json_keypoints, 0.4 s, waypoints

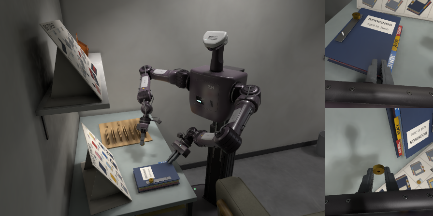R 417 -239 106, 41 22 -89, 60 67 44, 23. L 370 -48 52, 78 -16 -61, -20 -98 0, 7. Base. Camera 1115 687 834, -63 -67 -40, -73 69 0
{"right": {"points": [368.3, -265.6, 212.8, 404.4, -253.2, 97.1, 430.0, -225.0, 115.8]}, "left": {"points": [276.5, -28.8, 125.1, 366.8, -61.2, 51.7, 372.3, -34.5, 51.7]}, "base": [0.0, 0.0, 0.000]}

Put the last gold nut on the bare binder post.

{"right": {"points": [389.0, -162.6, 212.7, 432.8, -150.1, 101.2, 443.0, -134.0, 108.9]}, "left": {"points": [277.1, -28.2, 122.2, 366.6, -61.1, 48.0, 372.5, -33.1, 48.1]}, "base": [-0.1, -0.1, 0.000]}
